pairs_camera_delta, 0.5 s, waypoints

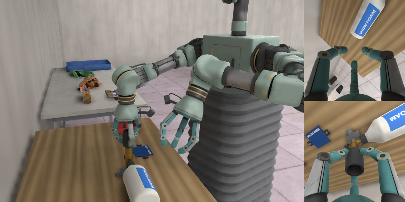R -89 148 991, 1 95 31, -66 24 -71, 34, tips 0 -24 145, 22 12 146, -22 13 146. L 64 128 773, -40 91 1, 15 6 99, 42, tips 0 29 146, 25 -14 147, -25 -14 147. Base. Camera 1433, -1 -95 -31

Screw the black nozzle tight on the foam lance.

R: position x=+0 y=+0 z=+0 rotation rx=-0.4 ry=-18.8 rz=-6.2 grip=+11 thumb thumb_x=+0 thumb_y=-7 thumb_z=+1 index index_x=+6 index_y=+4 index_z=+1 middle middle_x=-6 middle_y=+4 middle_z=+1 | L: position x=+0 y=+0 z=+0 grip=+1 thumb thumb_x=+0 thumb_y=+0 thumb_z=+0 index index_x=+0 index_y=+0 index_z=+0 middle middle_x=+0 middle_y=+0 middle_z=+0 | base forward=+0 left=+0 turn_left=+0.0
